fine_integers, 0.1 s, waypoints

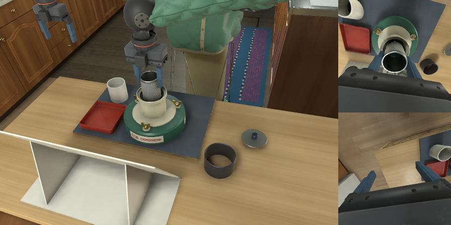R 653 -387 224, 0 0 -100, 0 100 0, 110. L 788 35 194, 0 0 -100, 0 100 0, 57. Camera 1367 336 663, -67 -29 -68, -34 94 -6
65274,-38696,22427,-1,-31394,-16,11000,78793,3529,19354,-3,31376,-13,5714

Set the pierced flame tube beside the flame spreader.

65248,-38684,22430,-1,-31405,-1,11000,78802,3538,19560,-22,31428,19,4725
